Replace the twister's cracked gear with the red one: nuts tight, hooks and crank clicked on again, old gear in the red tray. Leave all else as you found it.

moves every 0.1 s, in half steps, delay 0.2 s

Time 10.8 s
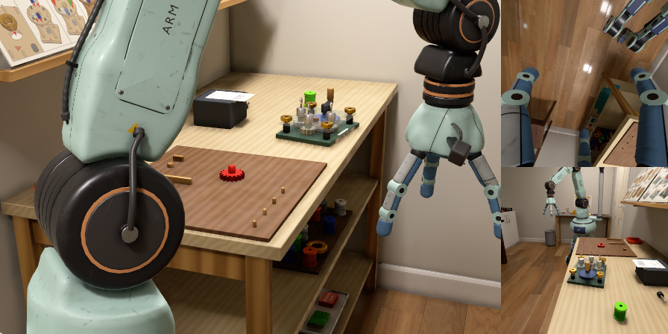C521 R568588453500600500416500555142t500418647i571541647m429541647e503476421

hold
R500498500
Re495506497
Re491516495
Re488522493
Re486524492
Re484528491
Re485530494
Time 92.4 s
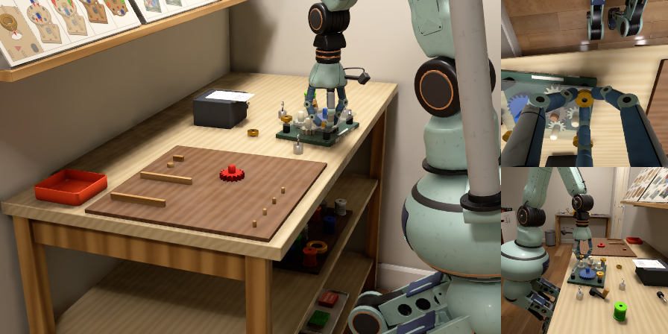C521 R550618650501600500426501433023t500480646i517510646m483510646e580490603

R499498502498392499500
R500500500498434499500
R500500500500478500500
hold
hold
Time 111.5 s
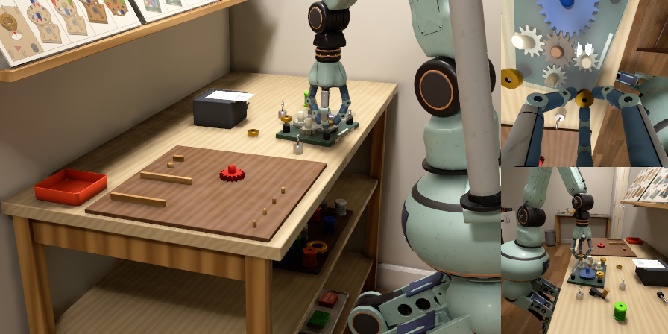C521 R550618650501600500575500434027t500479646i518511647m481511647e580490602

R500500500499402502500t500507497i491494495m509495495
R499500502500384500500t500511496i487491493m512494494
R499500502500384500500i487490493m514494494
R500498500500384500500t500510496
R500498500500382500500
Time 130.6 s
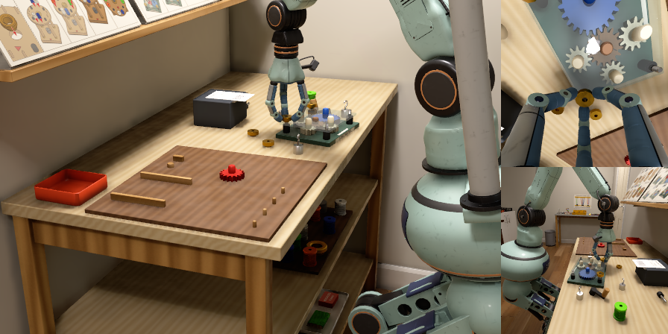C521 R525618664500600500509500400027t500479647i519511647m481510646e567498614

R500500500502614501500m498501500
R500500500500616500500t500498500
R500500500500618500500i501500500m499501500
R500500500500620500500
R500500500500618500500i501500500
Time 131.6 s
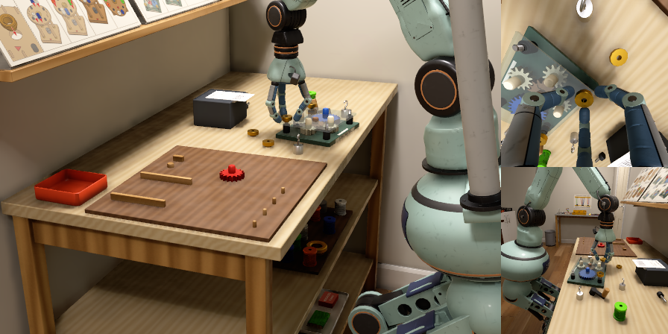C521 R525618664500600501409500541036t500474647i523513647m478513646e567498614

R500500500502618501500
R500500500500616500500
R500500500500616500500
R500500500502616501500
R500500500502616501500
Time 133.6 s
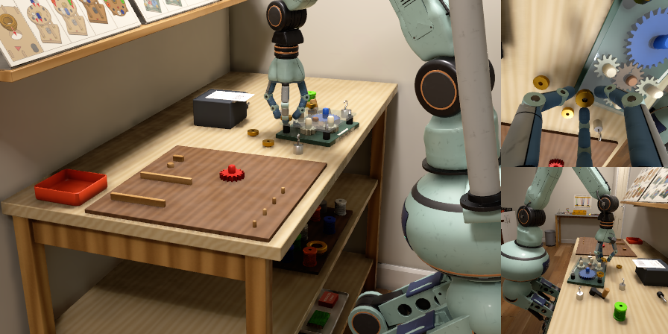C521 R525618664500600500582500443033t500476647i521512647m478512646e567498614

R500500500500486500500t500501500i499500500m504498500
R500500500500472500500
R501500498500436500500t500505498i494496497m504498498
R500500500500402500500t500509497i490493495m508496496
R500500500500386500500t500510496i488492494m510496495
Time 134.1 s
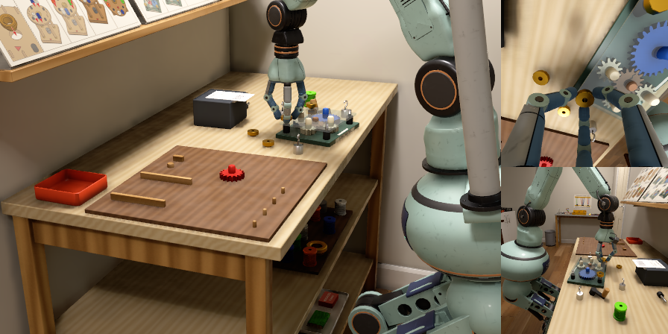C521 R525618664500600500591500459027t500479647i519512647m481510647e568498614

R500500500498384499500t500510496i488491494m511495495
R500500500498384499500t500511495i487490493m513494494
R500498500500382500500
R500498500500382500500t500511495
R500500500500384500500
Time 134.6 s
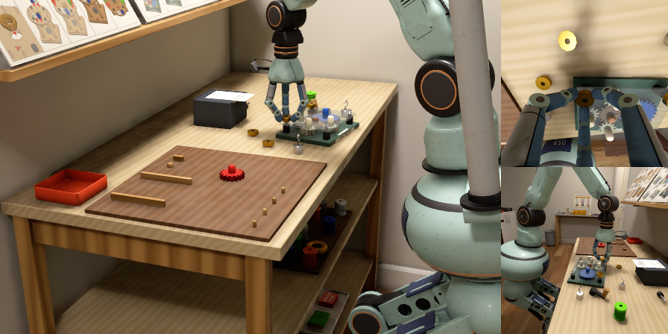C521 R525618664500600500578500562024t500480647i518511646m482510646e567499614

R500500500500384500500
R500498500500382500500
R500498500498384499500
R499500502498384499500
R497500501500384500500
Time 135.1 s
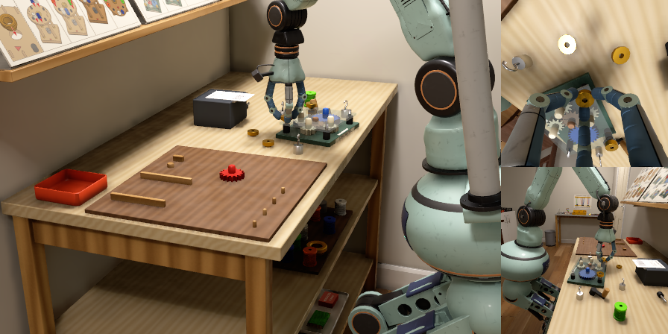C521 R525618664500600501478499598024t500481646i518511646m482510646e568498614

R498498499500382500500
R498498499500382500500
R498498499500382500500
R498498499500382500500
R498500499501382498500
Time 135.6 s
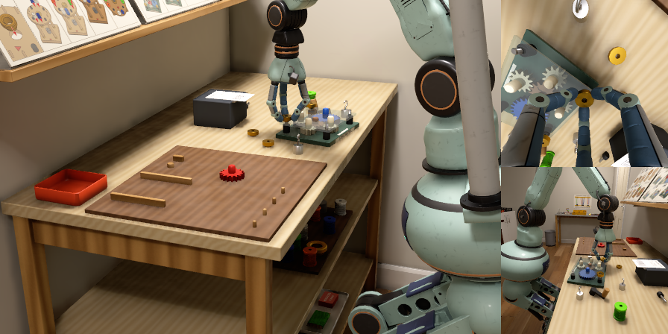C521 R525618664500600500403500524024t500480647i517510646m482510646e568498614

R498500499501382498500
R498498499498384499500
R498498499498384499500
R498500499500384500500
R498498499500382500500
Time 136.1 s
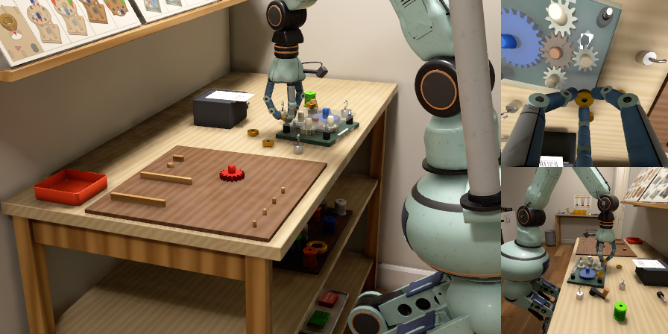C521 R525618664500600500436500423024t500480647i518510646m482509646e568498614

R500498500500390500500
R500500500500432500500
hold
Rt500510496i489493495m510495495
R500498500500500500500t500508497i491494496m508496496
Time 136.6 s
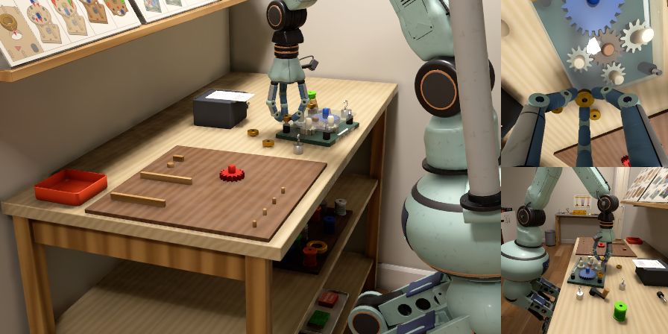C521 R525618664500600500517500401024t500480647i518510646m483510646e568498614

hold
Rt500506497i493495497m506497497
R500500500500502500500t500502499i497498499m502499499
R498500499500504500500t500499500i501500500m499500500
R498500499500514500500t500497500i503502500m498501500
R500500500500530500500t500495500i504503500m496502500
R501500498500566500500
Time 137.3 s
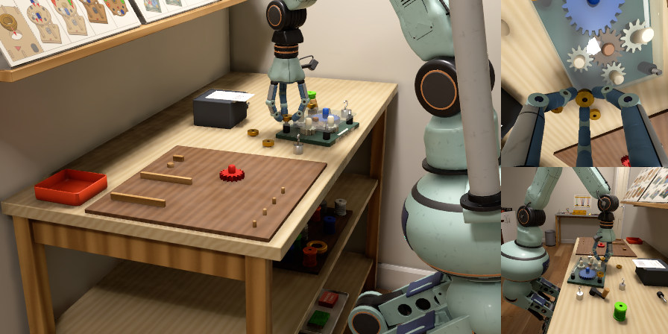C521 R525618664500600500514500401028t500478647i520510647m482510646e568498614

R501500498500600500500
R500500500500614500500
R500500500500616500500
R500500500500618500500m499501501
R500500500502618501500
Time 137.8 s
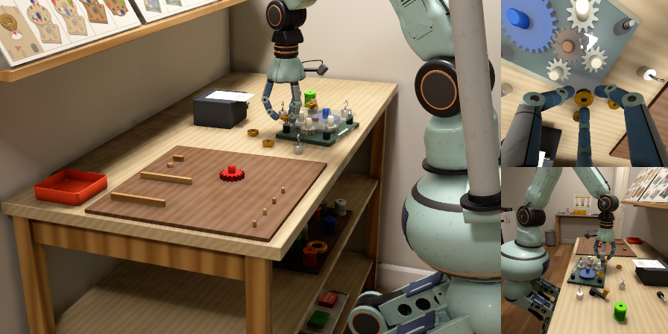C521 R525618664500600500439500421036t500474647i523513647m478512646e568498614

R500500500502616501500m499501500
R500500500500616500500
R500500500500616500500
R500500500500618500500
R500500500500618500500
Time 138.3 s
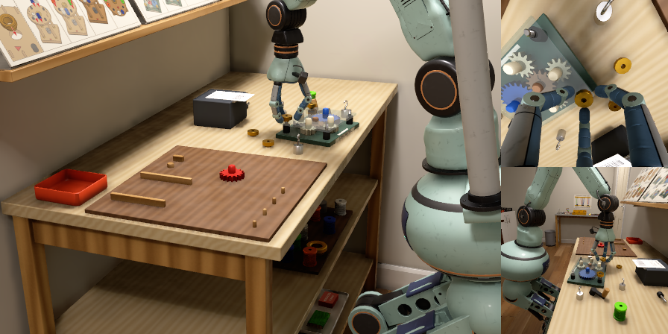C521 R525618664500600500402500520037t500474647i523513647m477513647e568498614

R500500500502616501500
R500500500502618501500
R500500500502618501500
R500500500499616502500
R500500500499616502500
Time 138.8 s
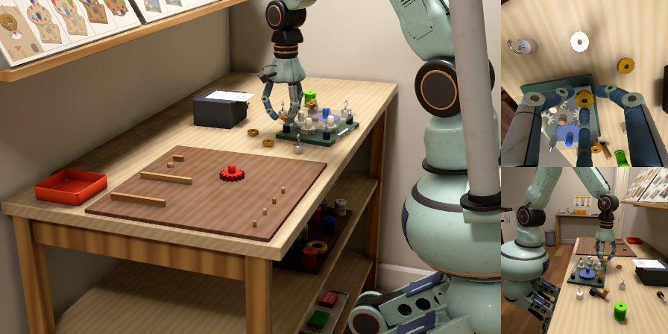C521 R525618664500600501476500597037t500474647i523513647m477513646e568498614

R502500501500618500500
R500500500502618501500
R500500500502618501500
R500500500500618500500
R500500500500618500500
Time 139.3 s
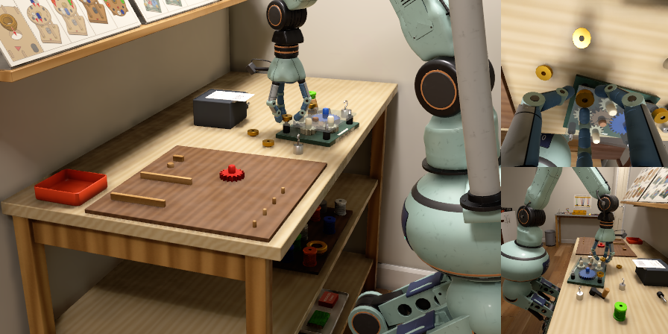C521 R525618664500600500576500565037t500474647i523513647m477513646e568498614

R500500500500618500500
R500500500500618500500
R500500500500610500500
R500500500501566498500
R500500500501524498500
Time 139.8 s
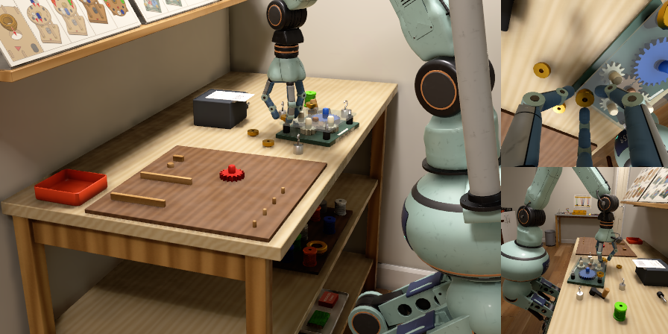C521 R525618664500600500592500460037t500474647i523513647m477513646e568498614

hold
hold
R500500500500498500500t500505500i494497499m504498500
R500500500500496500500
Rt500505500m504498500
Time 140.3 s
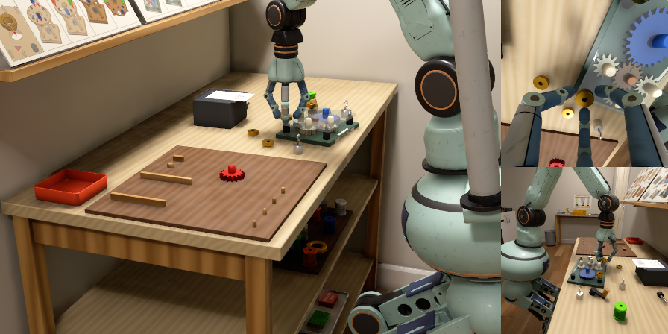C521 R525618664501600500582500443037t500474647i523513647m477513646e567498614

R500500500500496500500t500505500i498499500m504497500
R500500500500486500500t500501500i501500500m504497500
R500500500500472500500m504497500
R500500500500436500500t500505498i495496498m504498498
R500500500500402500500t500509496i490494495m509496495
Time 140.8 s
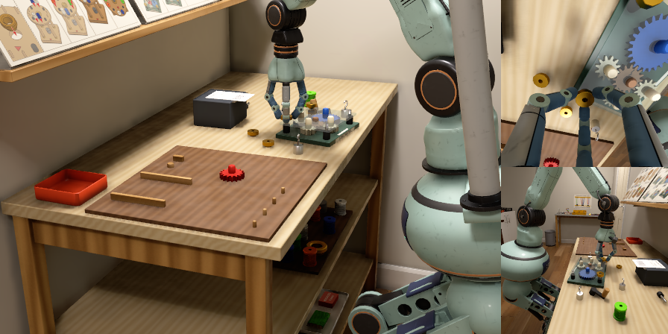C521 R525618664501600500587500450027t500479647i519511647m482510647e567498614

R500500500500384500500i491494496m509498496
R500500500498384499500t500509497i490494496m510497496
R500498500498384499500t500509496i489493495m511496495
R500498500500382500500t500510496i488492494m513495494
R502500501499380502500t500511495i487491493m514494493
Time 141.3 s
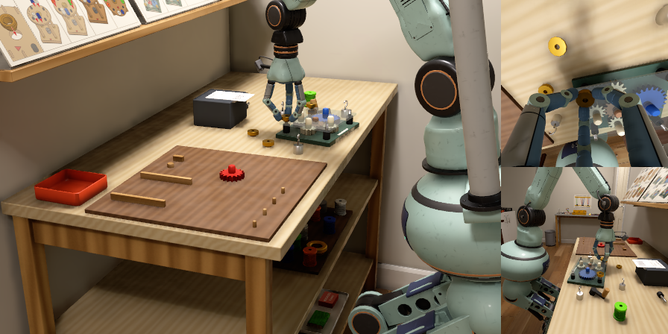C521 R525618664501600500591499542024t500481647i518511646m482509646e567498614

R499500502498382499500
R499498502498382499500m514494493
R499498502500384500500
R499500502500384500500
R497498501500382500500
